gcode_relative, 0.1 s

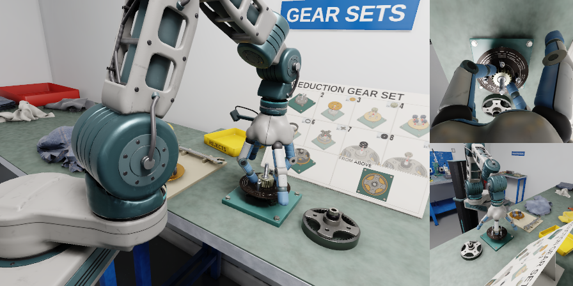R 347 -368 69, 0 0 -100, 36 -93 0, 37, tips 0 -27 157, 110 0 149, 0 29 157, -109 0 150. Base. Camera -241 -349 371, 92 17 -36, 20 -98 4

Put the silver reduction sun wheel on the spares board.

G91 G1 X0.0 Y0.0 Z9.6 A0.0 B0.0 C0.0 S22.4
M100 (index) -2.1 0.0 1.5
M100 (ring) 2.0 0.0 1.5
